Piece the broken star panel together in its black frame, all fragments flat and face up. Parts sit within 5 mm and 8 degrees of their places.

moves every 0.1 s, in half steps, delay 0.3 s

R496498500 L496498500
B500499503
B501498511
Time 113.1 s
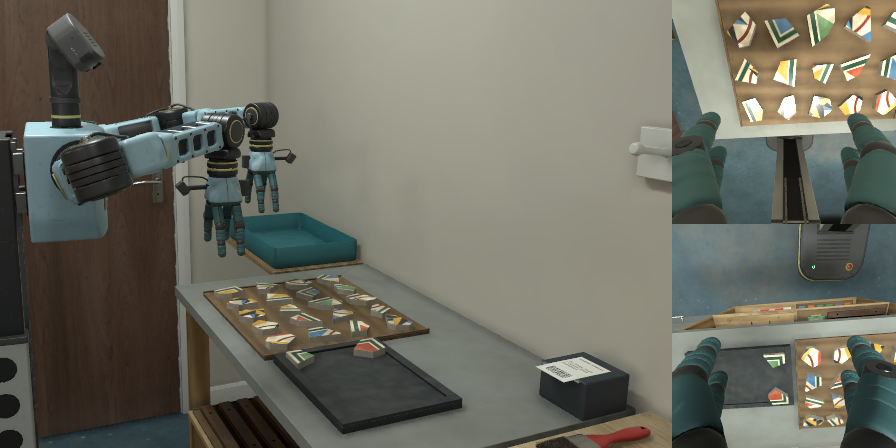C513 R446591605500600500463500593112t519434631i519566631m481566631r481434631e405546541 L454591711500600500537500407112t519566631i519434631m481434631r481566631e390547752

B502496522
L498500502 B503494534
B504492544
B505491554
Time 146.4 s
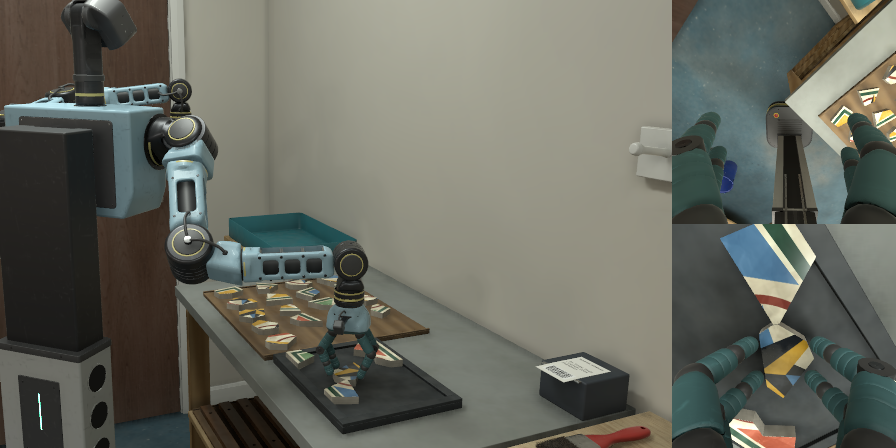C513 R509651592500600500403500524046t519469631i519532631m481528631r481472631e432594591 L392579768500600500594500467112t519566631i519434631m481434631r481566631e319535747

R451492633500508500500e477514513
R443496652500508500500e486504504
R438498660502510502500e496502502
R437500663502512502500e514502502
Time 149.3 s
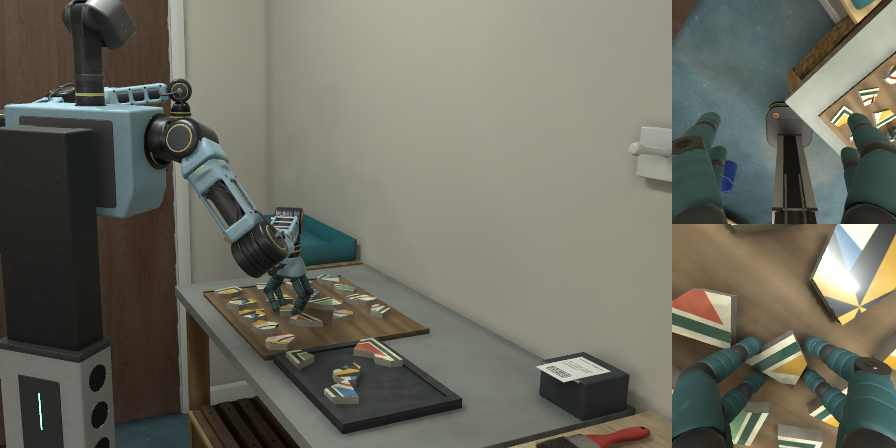C513 R473654692500600500411500546038t519472631i519527630m481526630r481474630e462598616 L392579768500600500594500467112t519566631i519434631m481434631r481566631e319535747

hold
Rt500506500i500495500m500494500r500506500
Rr500506500
Rt500506500i500495500
Rt500506500i500495500m500494500r500506500
Ri500495500
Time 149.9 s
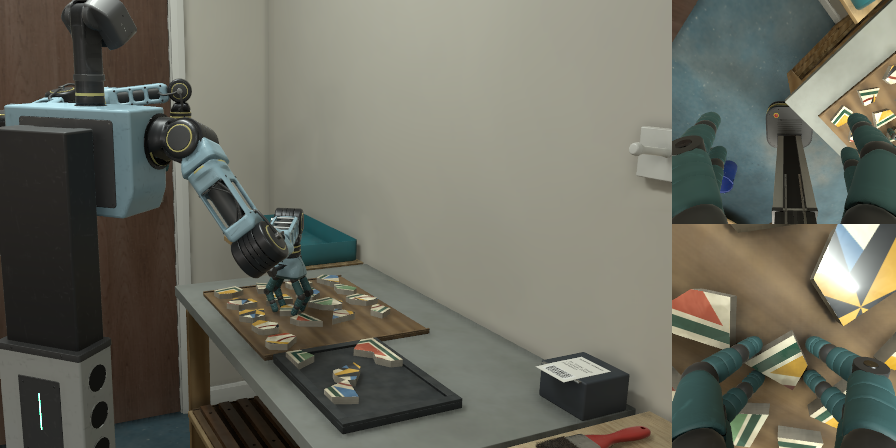C513 R473654692500600500411500546036t519475631i519526631m481526631r481474631e462598616 L392579768500600500594500467112t519566631i519434631m481434631r481566631e319535747

Rt500504498i500495498m500494498r500506498
Rt499507497i500489496m500488496r500511496
Rt499510496i500484494m500483493r500516494
R498488500m500483494
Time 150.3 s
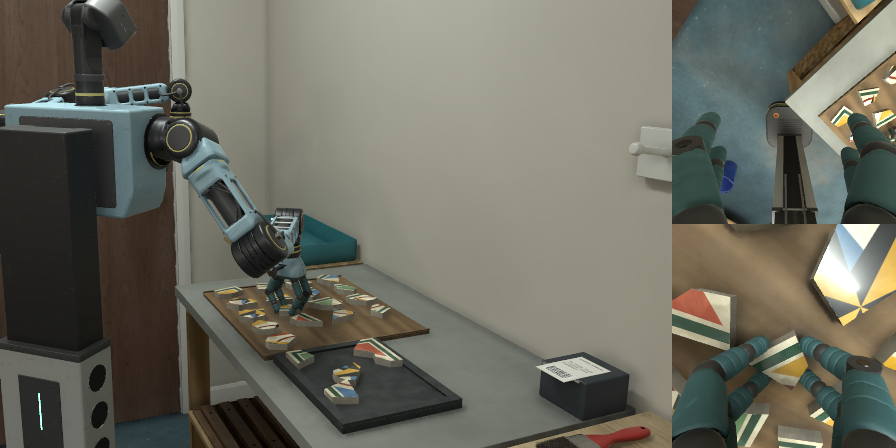C513 R473654692500600500411500546026t519480632i519522631m481522632r481479632e462598616 L392579768500600500594500467112t519566631i519434631m481434631r481566631e319535747

R498468500i500486495
R503454492500494500500
R510452479500486500500
R527464453500472500500
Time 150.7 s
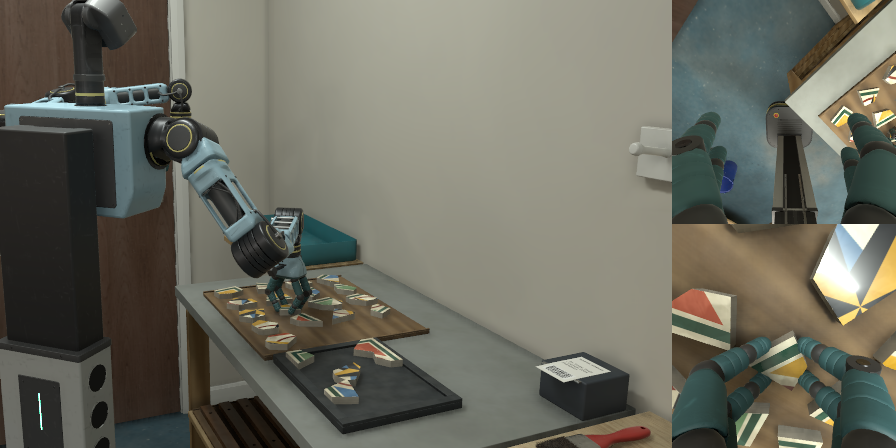C513 R473654692500600500411500546022t519481630i519519630m481521631r481480631e462598616 L392579768500600500594500467112t519566631i519434631m481434631r481566631e319535747

R549476422500456500500
R570486393500440500500
R583492369500428498500
R592496358500422498500e469434407
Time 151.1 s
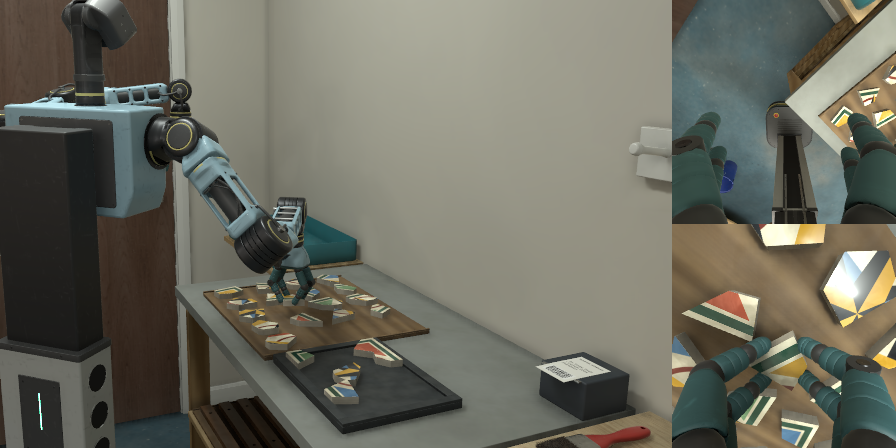C513 R476647687500600500407500537022t519481630i519519630m481521631r481480631e464594613 L392579768500600500594500467112t519566631i519434631m481434631r481566631e319535747

R595496354500422498500e449462424
R599496351500422498500e433496445
R599498349498422496500e428522468
R597500348498422496500e442526483
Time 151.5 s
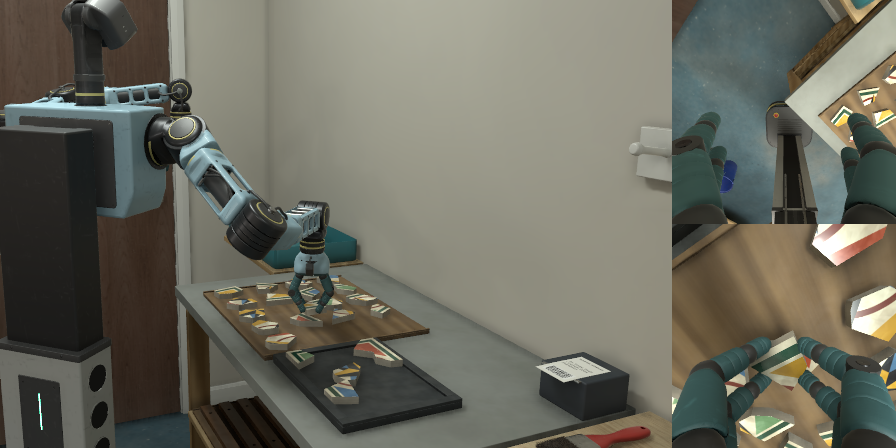C513 R490645666499600501400499497022t519481630i519519630m481521631r481480631e463583597 L392579768500600500594500467112t519566631i519434631m481434631r481566631e319535747

R595502348498422496500e465516492
R595502348498420498500e488506497
R595502348498420498500e508494499
R597502348498422498500e527484503
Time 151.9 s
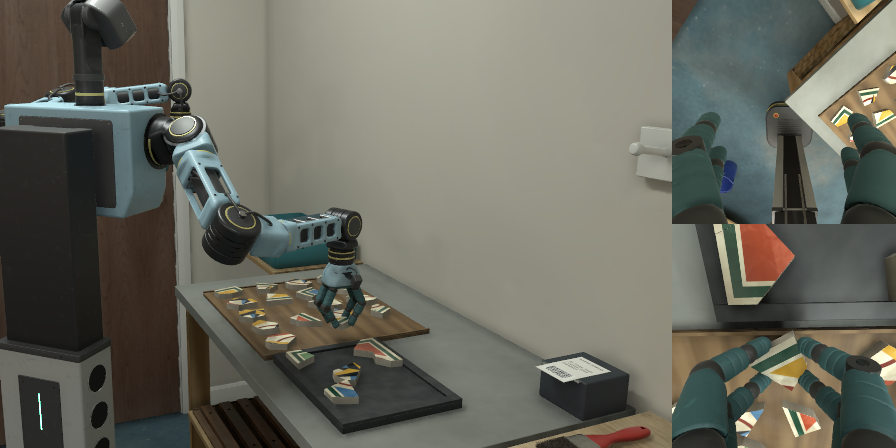C513 R507645641500600501412500453022t519481630i519519630m481521631r481480631e452583589 L392579768500600500594500467112t519566631i519434631m481434631r481566631e319535747

R597502350498422498500e540482511
R591504354498424498500e552474516
R585508365500426498500e565470524
R569510387498436496500
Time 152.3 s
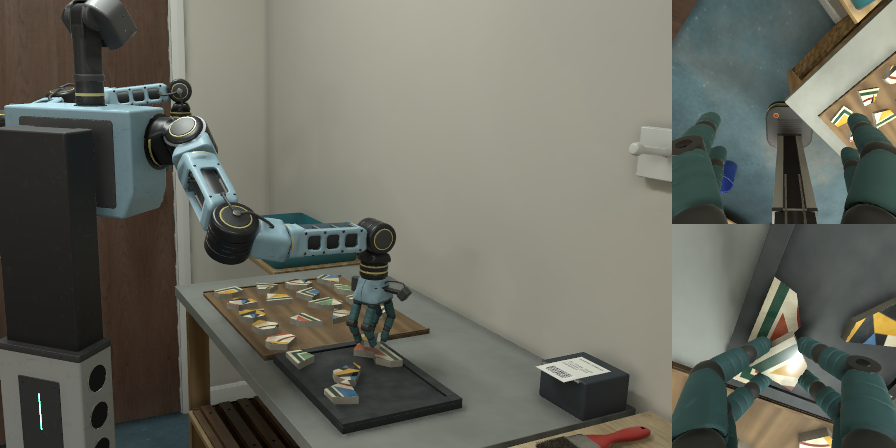C513 R524645616499600501442500418022t519481630i519519630m481521631r481480631e451583589 L392579768500600500594500467112t519566631i519434631m481434631r481566631e319535747

R551510417498450496500
R530506448498468496500
R511504473
R501502488
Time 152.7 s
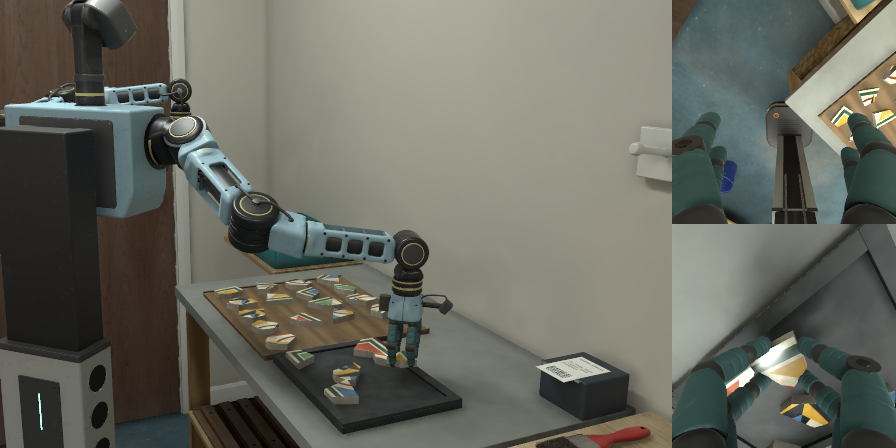C513 R538647594499600501480501402022t519481630i519519630m481521631r481480631e462578592 L392579768500600500594500467112t519566631i519434631m481434631r481566631e319535747

hold
hold
hold
hold
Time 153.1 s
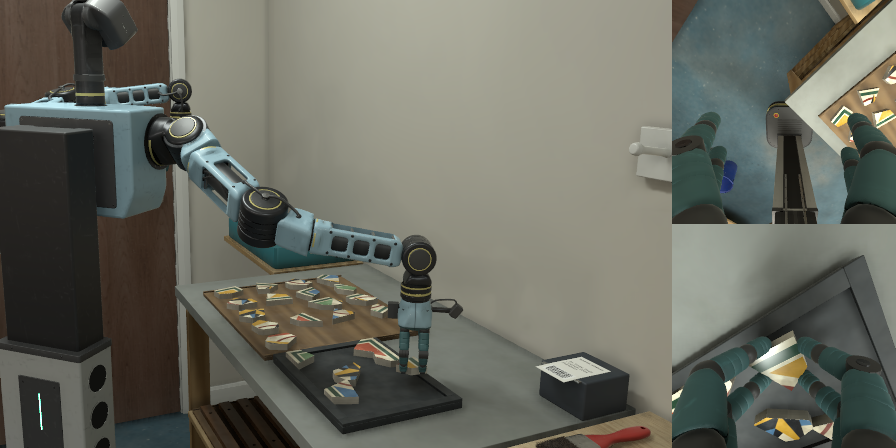C513 R541647590500600500490500400022t519481630i519519630m481521631r481480631e466576595 L392579768500600500594500467112t519566631i519434631m481434631r481566631e319535747

hold
R498504500500498500500
R498510500500496500500
R498514500
R498514498
R498514498
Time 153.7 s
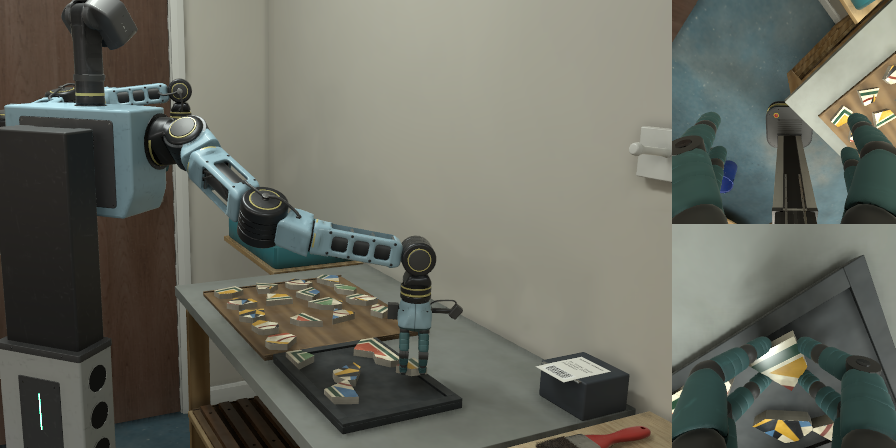C513 R541648590500600500490500400022t519481630i519519630m481521631r481480631e466576595 L392579768500600500594500467112t519566631i519434631m481434631r481566631e319535747

R500512500
R500510500
R500508500
hold
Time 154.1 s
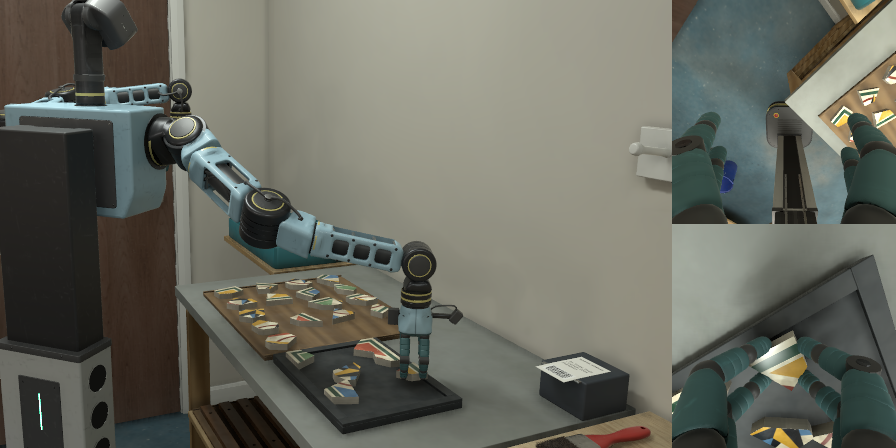C513 R541651590500600500492500400022t519481630i519519630m481521631r481480631e467577596 L392579768500600500594500467112t519566631i519434631m481434631r481566631e319535747

hold
hold
hold
Rt500504498i500492497m500490496r500509496
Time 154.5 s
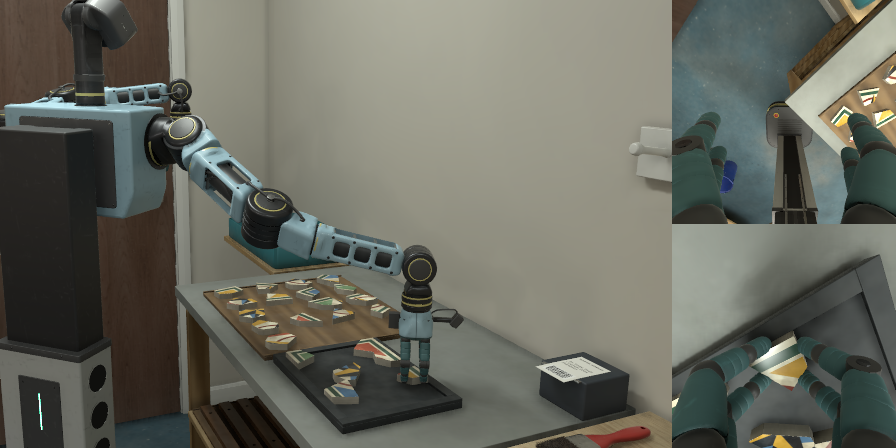C513 R541652590500600500492500400022t519481630i519519630m481521631r481480631e467577597 L392579768500600500594500467112t519566631i519434631m481434631r481566631e319535747

R496496500t500496500i500502500m500500499r500499499
R496492500t500491501i500509501m500507500r500492500
R496484500t499491501i500510501m500508501r500492501
R496476500t499492501m500508501r500492501
R495474513500504500500t500497500m500504500r500496500
R494478531500512500500i500501500m500501500r500499500
R490484568500524500500t500501500
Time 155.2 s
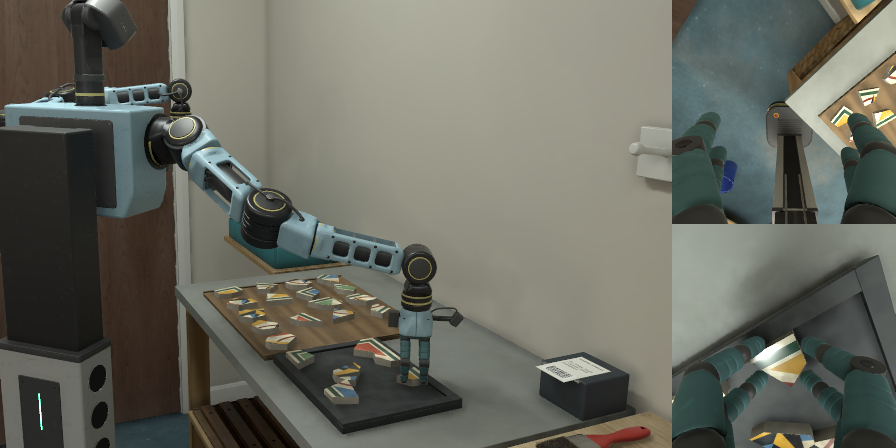C513 R541651590500600500492500400035t519474631i519525631m481525631r481475631e467577597 L392579768500600500594500467112t519566631i519434631m481434631r481566631e319535747

R486488604500538500500e491522505
R484492637500550500500e494530517
R480496657502558500500
R480498668502562500500
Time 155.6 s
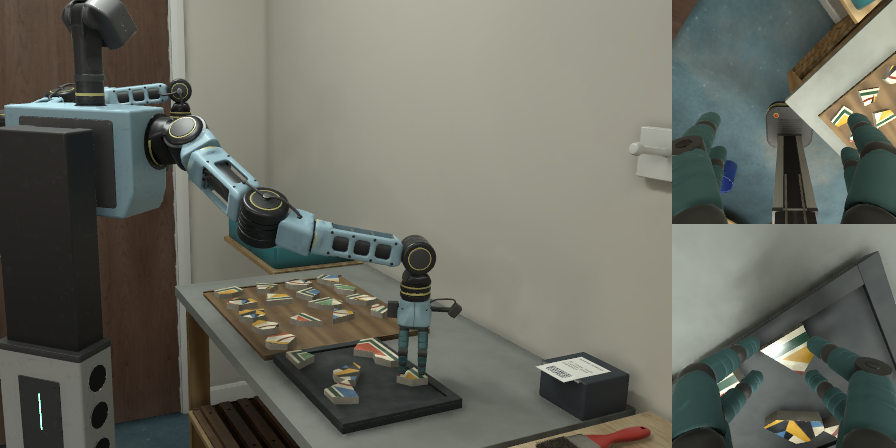C513 R541648595500600500486500401042t519471631i519529631m481529631r481471631e465577595 L392579768500600500594500467112t519566631i519434631m481434631r481566631e319535747

R478498672502562500500
R478496672502562502500e527528559
R478496672502562502500e533528571
R478496674502564502500e534528583
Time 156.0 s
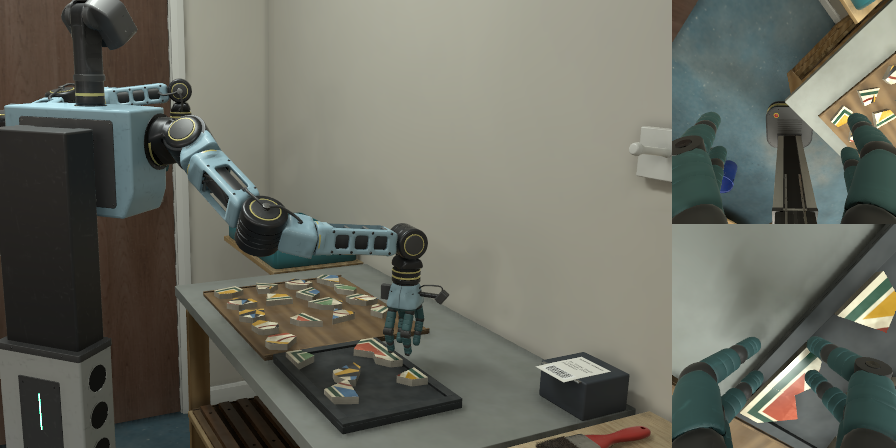C513 R538647619500600499456499410041t518471631i519529631m481529631r481471631e465582598 L392579768500600500594500467112t519566631i519434631m481434631r481566631e319535747

R480496674502564500500e535524591
R480498674502564500500e532522603
R480498670502562500500e527520612
R481498659502558500500e522518616
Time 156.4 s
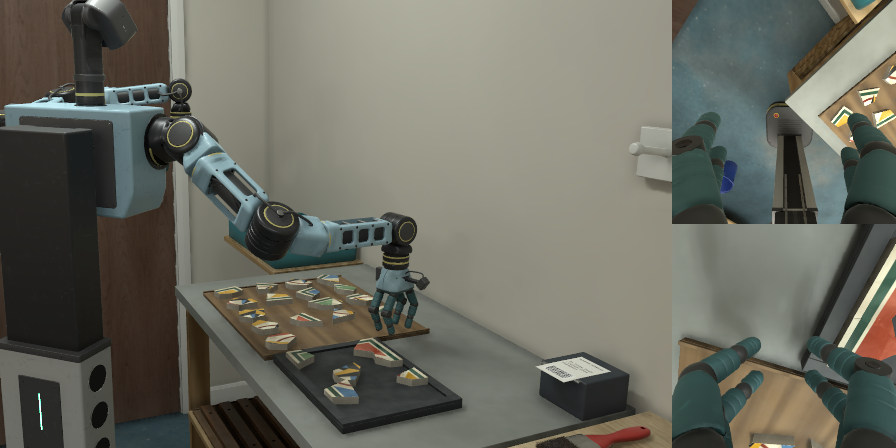C513 R535647648500600499427499432041t518471631i519529631m481529631r481471631e470586609 L392579768500600500594500467112t519566631i519434631m481434631r481566631e319535747

R483500643502552500500e513514613
R487502610502540500500
R491502576502528500500
R493500539
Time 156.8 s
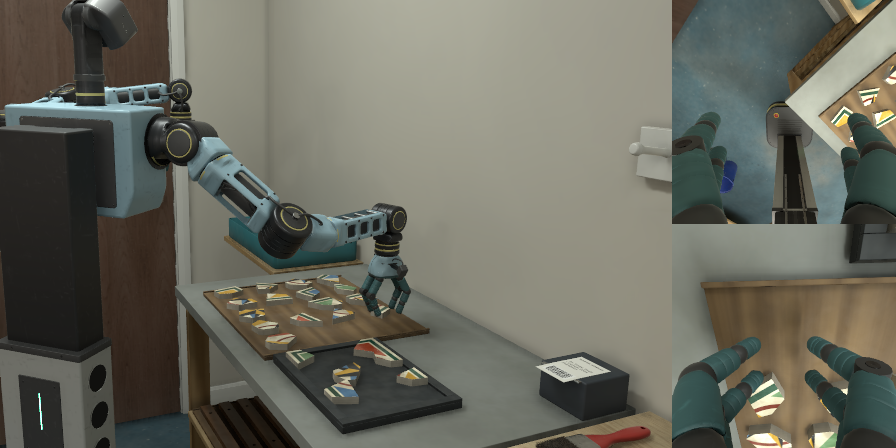C513 R532648677500600499407499462041t518471631i519529631m481529631r481471631e475590626 L392579768500600500594500467112t519566631i519434631m481434631r481566631e319535747

R496498515502506498500
hold
R498498498
hold
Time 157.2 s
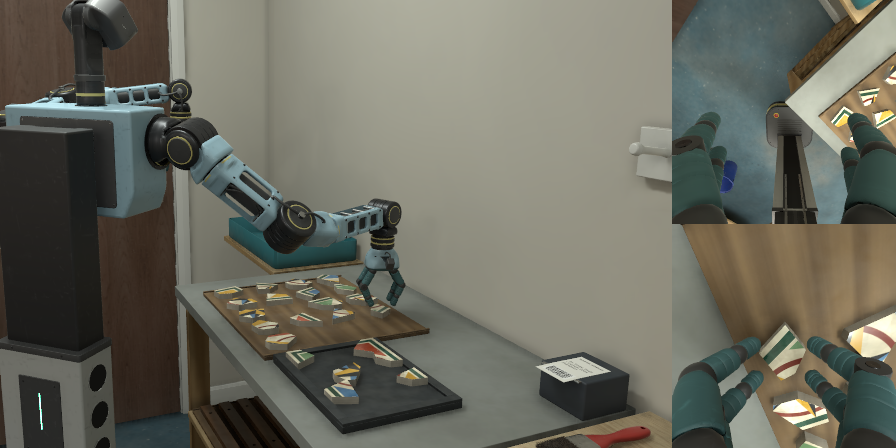C513 R531648693499600499402499481041t518471631i519529631m481529631r481471631e476591639 L392579768500600500594500467112t519566631i519434631m481434631r481566631e319535747

hold
R496514498
R496528498
R496534498
R498526498
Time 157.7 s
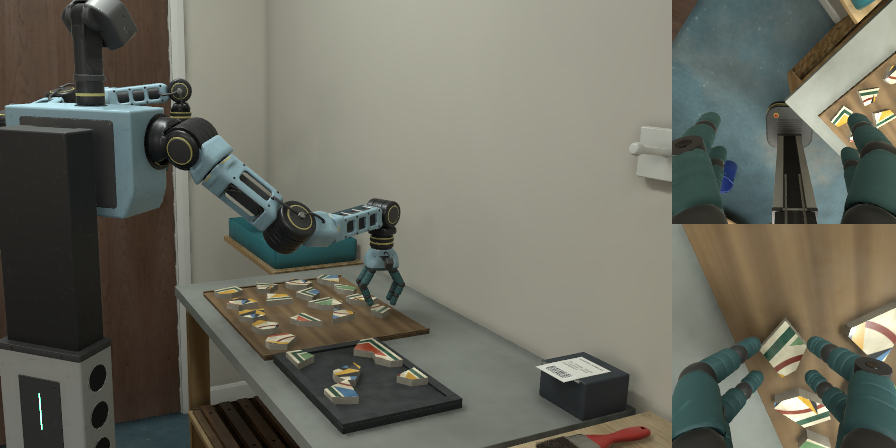C513 R531648693500600500402500482041t518471631i519529631m481529631r481471631e476591639 L392579768500600500594500467112t519566631i519434631m481434631r481566631e319535747

R498516498
hold
hold
hold
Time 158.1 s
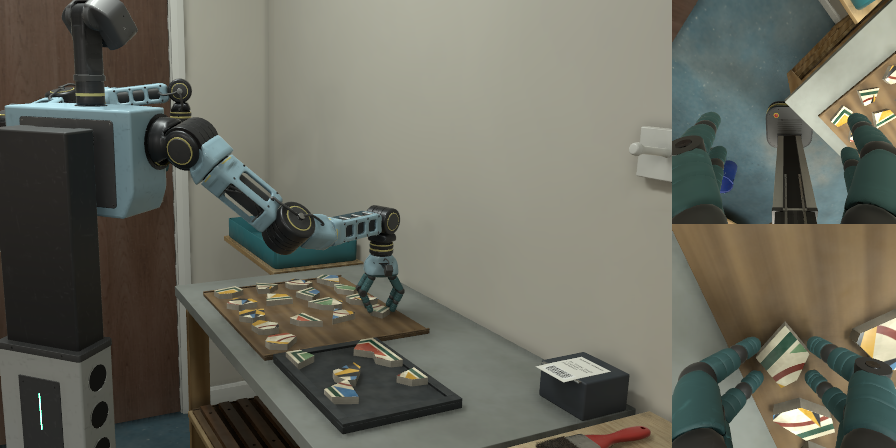C513 R531653693500600500402500482041t518471631i519529631m481529631r481471631e475592640 L392579768500600500594500467112t519566631i519434631m481434631r481566631e319535747

Rt500505500i500495500m500495500r500505500
hold
Rt500505500i500495500m500495500r500505500
Rt500505500i500495500m500495500r500505500
Ri500495500m500495500r500505500
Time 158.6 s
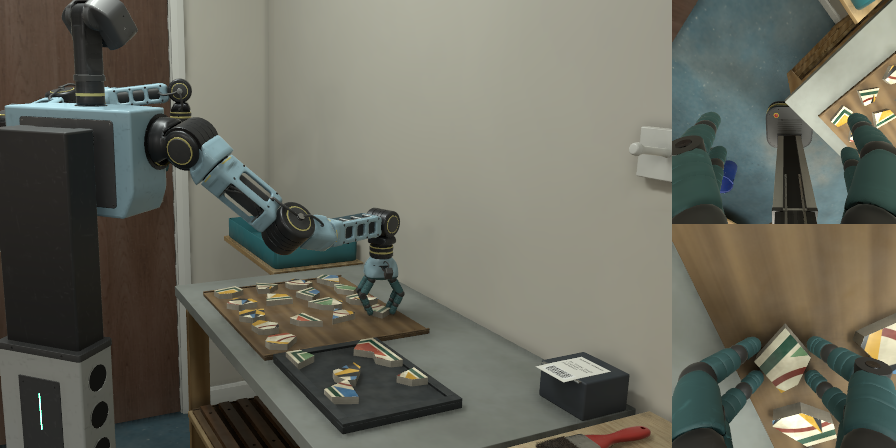C513 R531654693500600500402500482039t518472631i519528631m481528631r481472631e475592640 L392579768500600500594500467112t519566631i519434631m481434631r481566631e319535747

Rt500503499i500496499m500496499r500504499
Rt500506498i500490497m500490497r500510497
Rt500510496i500484494m500484494r500516494
R496494498m500484494
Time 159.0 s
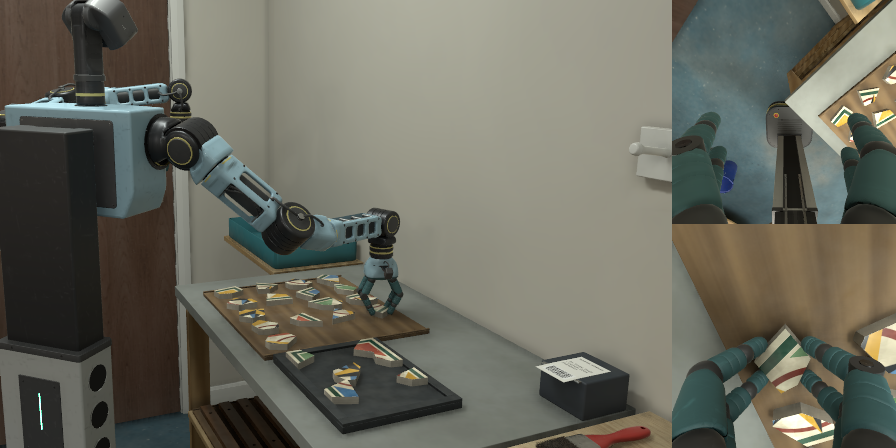C513 R531654693500600500402500482029t518478631i519523631m481523631r481477631e475592640 L392579768500600500594500467112t519566631i519434631m481434631r481566631e319535747

R496476498
R496458496500502500500r500515495
R494452487500510500500
R489458471500522500500
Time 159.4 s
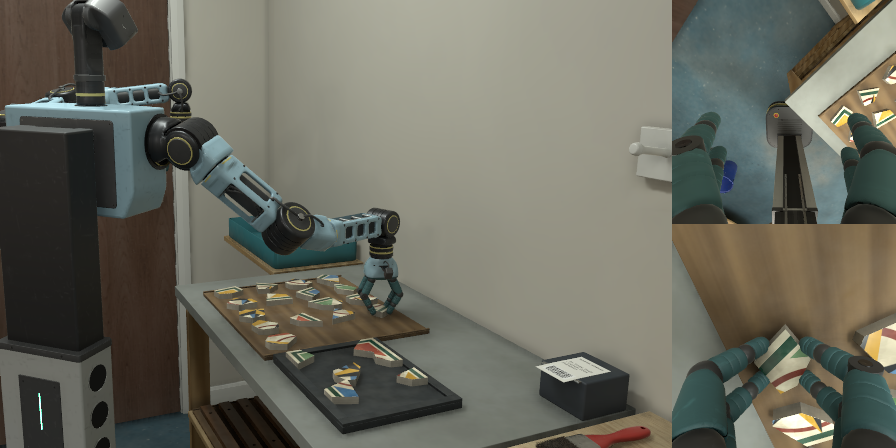C513 R531654693500600500402500482026t519480630i519521630m481522631r481478631e475592640 L392579768500600500594500467112t519566631i519434631m481434631r481566631e319535747

R477470442500542500500e493500438
R466480415500562502500
R454488385500576502500
R448494365500584502500e442516384
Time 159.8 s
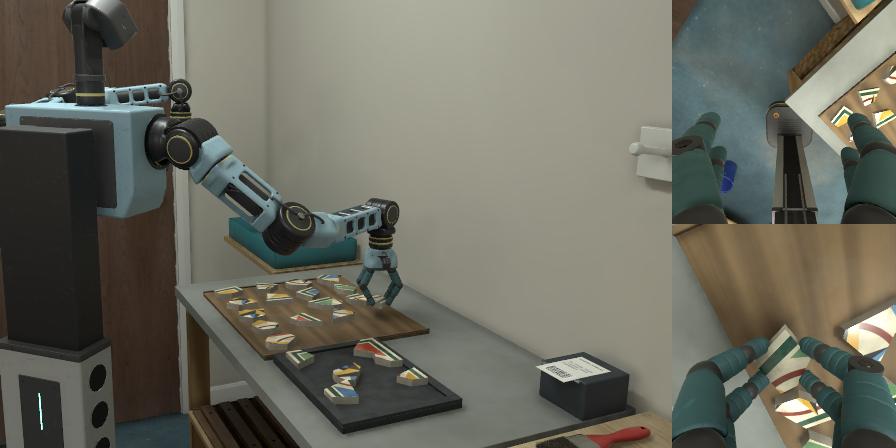C513 R530647691500600500401500489025t519480630i519521630m481522631r481478631e476591637 L392579768500600500594500467112t519566631i519434631m481434631r481566631e319535747

R444496352500586500500e426516384
R444498348498586500500e420506387
R443500346498586502500e411502398
R443500346498586502500
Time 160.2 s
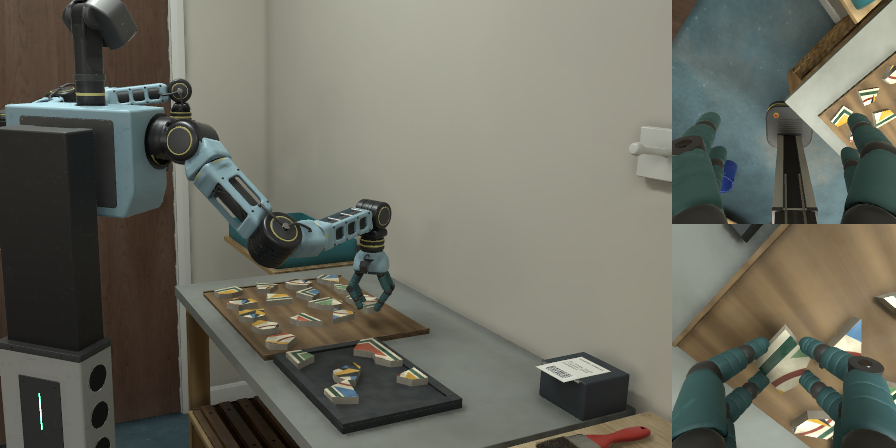C513 R523645672500600501405500532025t519480630i519521630m481522631r481478631e469593620 L392579768500600500594500467112t519566631i519434631m481434631r481566631e319535747

R444500348498588502500
R444500348498588500500
R443500346498588502500
R441500346498586502500
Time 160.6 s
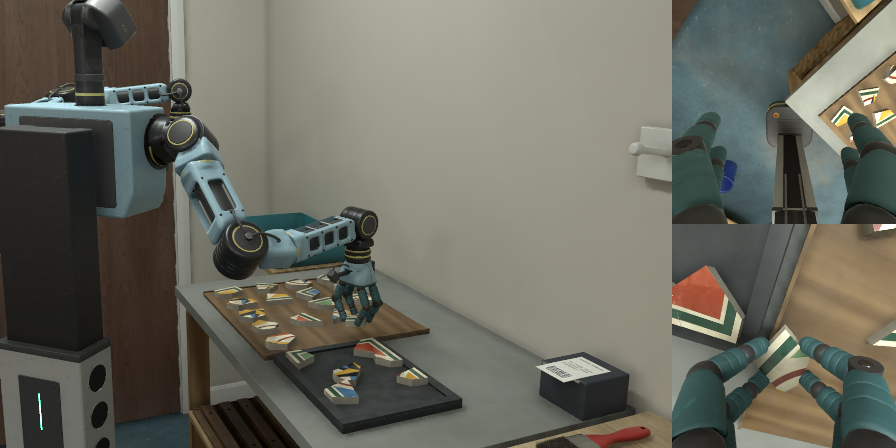C513 R513645647500600501432499573025t519480630i519521630m481522631r481478631e454595602 L392579768500600500594500467112t519566631i519434631m481434631r481566631e319535747

R442502348498586502500
R442504350498586500500
R447506361498586500500
R453510379498580500500
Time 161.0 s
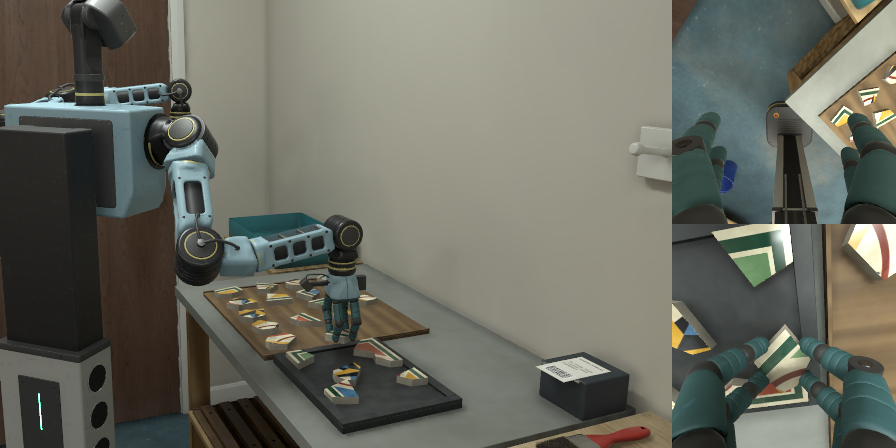C513 R504645621500600501476499597025t519480630i519521630m481522631r481478631e435596594 L392579768500600500594500467112t519566631i519434631m481434631r481566631e319535747

R463512410498566502500
R473512439498548502500
R484508468
R492504485500512500500
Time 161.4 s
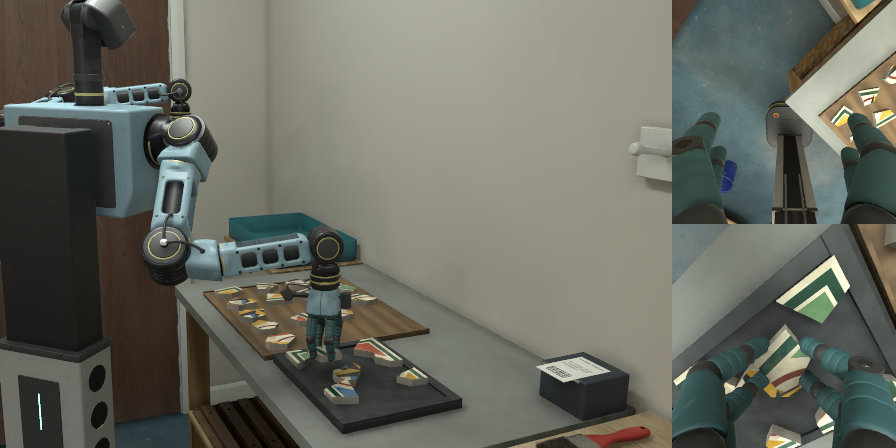C513 R496646599501600501524499597025t519480630i519521630m481522631r481478631e421596592 L392579768500600500594500467112t519566631i519434631m481434631r481566631e319535747

hold
hold
hold
R496506498498498500500
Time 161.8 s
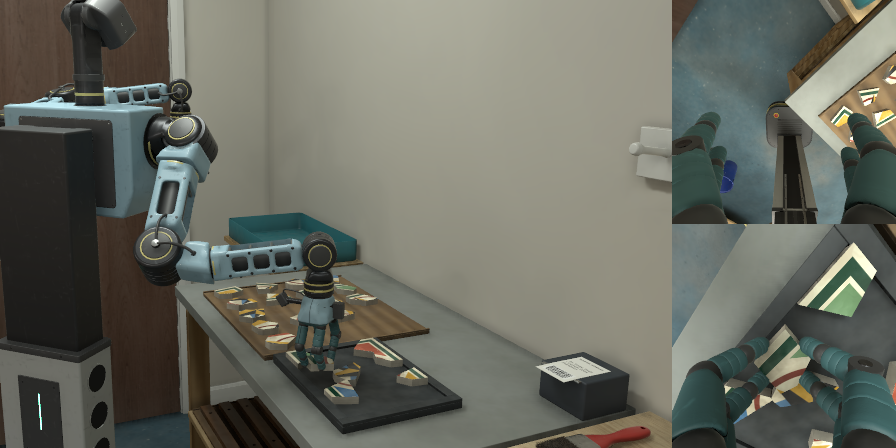C513 R494647593500600500540500592025t519480630i519521630m481522631r481478631e417596593 L392579768500600500594500467112t519566631i519434631m481434631r481566631e319535747

R496512498498496500500
R496516498
R498514498
R498514498
R496512498
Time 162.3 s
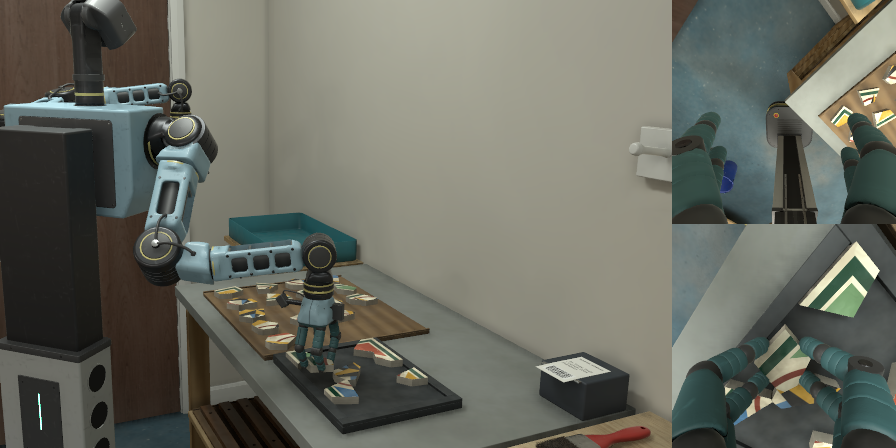C513 R493648593500600500539501592025t519480630i519521630m481522631r481478631e417596593 L392579768500600500594500467112t519566631i519434631m481434631r481566631e319535747

R496512498
R496508498
R496506498
hold
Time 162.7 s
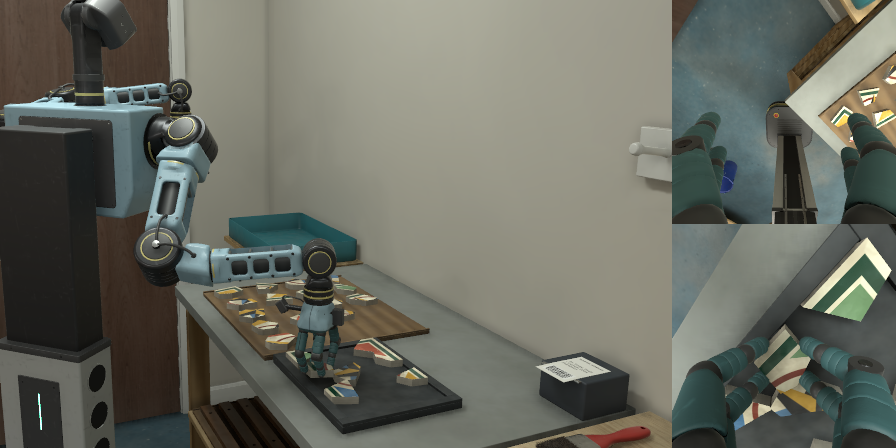C513 R493651593500600499538501592025t519480630i519521630m481522631r481478631e417596593 L392579768500600500594500467112t519566631i519434631m481434631r481566631e319535747

hold
hold
R498498498t500505499i500489497m500488496r500512496
R498496498t500502500i500496499m500496499r500504499
